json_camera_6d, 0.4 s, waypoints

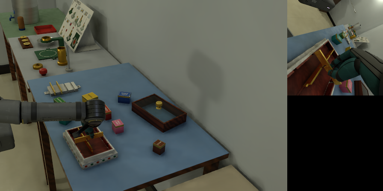R -192 144 1161, 12 76 63, -51 -50 70, 0, tips 13 32 104, 20 45 105, 5 44 105. Base. Camera 771, 3 -87 -50
{"arm": {"position": [-0.192, 0.144, 1.161], "rotation": [-0.851, 0.407, -0.331, -0.511, -0.501, 0.698], "gripper": 0.000, "thumb": [0.013, 0.032, 0.104], "index": [0.020, 0.045, 0.105], "middle": [0.005, 0.044, 0.105]}, "base": [0.000, 0.000, 0.000]}

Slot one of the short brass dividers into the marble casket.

{"arm": {"position": [-0.192, 0.145, 1.164], "rotation": [-0.804, 0.431, -0.408, -0.586, -0.468, 0.661], "gripper": 0.000, "thumb": [0.012, 0.041, 0.101], "index": [0.019, 0.042, 0.104], "middle": [0.005, 0.039, 0.102]}, "base": [0.000, 0.000, 0.000]}
